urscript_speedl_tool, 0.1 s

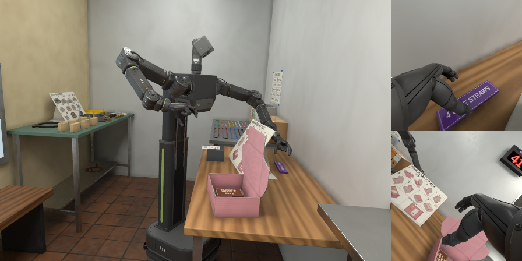R -26 186 1258, 56 82 10, 81 -57 14, 67, tips 13 -1 105, 20 79 105, 5 79 106, -9 34 55, -18 33 50. L 549 416 1576, -16 83 -54, -95 1 30, 66, tips 13 0 105, 20 -78 105, 5 -79 105, -8 -34 56, -18 -33 50. Base. Camera 503, 1 19 98, 100 -4 0

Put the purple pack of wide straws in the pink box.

speedl(in_tool([0.000, 0.000, 0.000, 0.00, 0.00, 0.00]), a=5) # right
rq_move(44) # right
set_thumb([0.000, 0.000, 0.000]) # right
set_index([0.000, 0.000, 0.000]) # right
set_middle([0.000, 0.000, 0.000]) # right
set_ring([0.000, 0.000, 0.000]) # right
set_little([0.000, 0.000, 0.000]) # right
speedl(in_tool([-0.053, 0.002, 0.069, -0.04, -0.02, -0.02]), a=5) # left
rq_move(47) # left
set_thumb([0.000, 0.000, 0.000]) # left
set_index([0.000, 0.000, 0.000]) # left
set_middle([0.000, 0.000, 0.000]) # left
set_ring([0.000, 0.000, 0.000]) # left
set_little([0.000, 0.000, 0.000]) # left
set_base([0.000, 0.000, 0.00])
